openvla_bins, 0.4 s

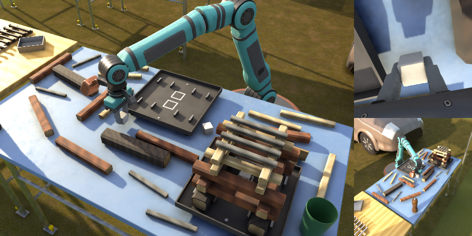R -215 -2 1196, 1 73 68, -51 59 -63, 34. Base. Camera 849, -1 -73 -68

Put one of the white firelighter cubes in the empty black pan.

168 79 121 128 126 126 65 128 128 128
